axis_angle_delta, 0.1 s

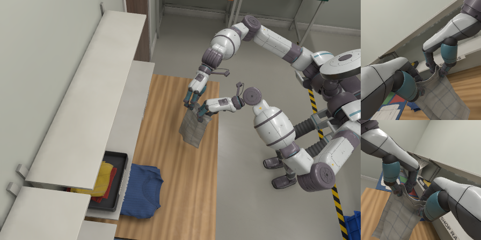R 938 -21 1157, 28 30 -91, 70 58 41, 0, tips 22 49 153, 30 67 155, 6 67 154. L 905 61 1158, 42 -7 -91, -91 -1 -42, 0, tips 20 -51 152, 30 -69 154, 6 -67 153. Base. Camera 1257 766 2194, -19 -55 -81, -97 23 7

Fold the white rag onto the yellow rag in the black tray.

right position: -0.2 1.5 0.0; rotation: 0.01 0.35 0.94 5.9; thumb: 0.1 1.0 -0.4; index: -0.1 -1.0 -0.4; middle: 0.0 -0.2 -0.1
left position: -0.9 1.2 0.0; rotation: -0.08 0.30 0.95 5.8; thumb: 0.2 -1.3 -0.5; index: -0.1 1.1 -0.4; middle: 0.1 0.3 -0.1
base: 0.0 0.0 0.0
